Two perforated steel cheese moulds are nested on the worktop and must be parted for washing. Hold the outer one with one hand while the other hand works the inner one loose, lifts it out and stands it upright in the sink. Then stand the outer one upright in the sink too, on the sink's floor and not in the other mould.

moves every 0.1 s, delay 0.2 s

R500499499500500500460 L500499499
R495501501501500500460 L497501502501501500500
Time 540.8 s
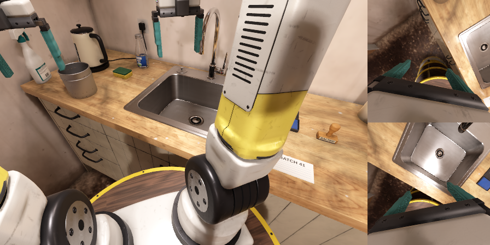C543 R496554389500600500595500533110e531481308 L404553355500600500594500533110e430481271

R488503505502499501460 L492503508503503500500
R477506511504498502500 L484506516505506499500
R466509517506497503460 L475508524507508498500
R459511520507497504469 L469510529508510498500
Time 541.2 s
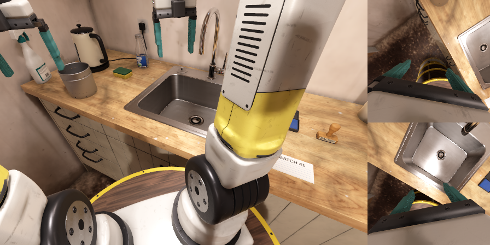C543 R491555392499600503594500534070e529481310 L400555360501600504596498528110e429481274

R455512521508497504500 L468511532509511499500
R455512522508497504500 L467512533510512499500
R455512522508496504500 L467512533511512498500
R454512522508496505500 L467511533511511498500
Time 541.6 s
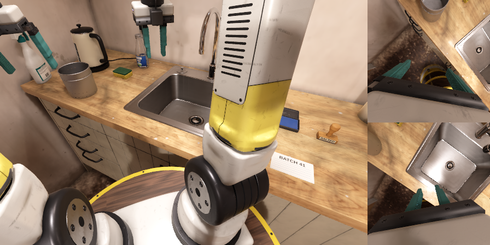C543 R471561401493599513592501538039e523483318 L386560374505599516599493511110e422484284

R454512522508497505500 L467511533510511498500
R455512523508497504500 L467511533510512499500
R454512522508496504500 L467511533510512499500
R454511522508496505500 L468511533511511498500
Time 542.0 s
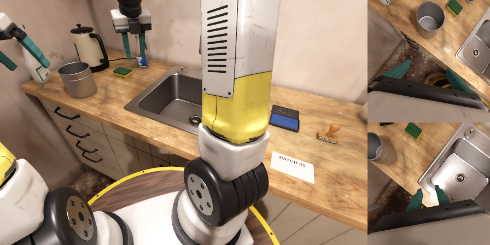C543 R451566411486596524590502544039e515486327 L371565389513595529599489491110e412491296

R455511522508497505500 L469512533511511498500
R456511522509497504500 L473515531511512498500
R455511522509496504500 L478518528511513498500
R455511523508496504500 L484521524511512498500
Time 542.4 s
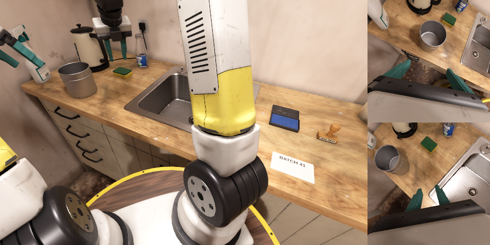C543 R430572421479592534587502549039e504491335 L357571403522589540595489472110e398503307

R456512523508497505500 L490524521512512498500
R455511522508497505500 L495527519512513498500
R456510522508496504500 L499529516511513498500
R458511521508497504500 L503530512510512499500
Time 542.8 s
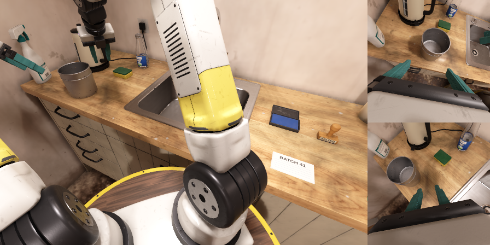C543 R409577431471586543584502554039e492499343 L351582413534580549587493452110e385517313

R461510521508497504500 L507528509510510499500
R468507516506497504500 L508522506508508498500
R480504511505498503500 L505515504505506499500
R490501505 L504508502503503500500
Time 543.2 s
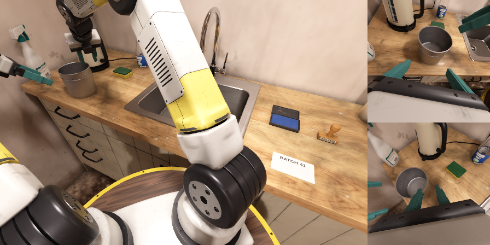C543 R391582440465579549582500558039e480508348 L353595418544572554578499438110e378527315

R497499501 L503502499501501500500
hold
hold
hold
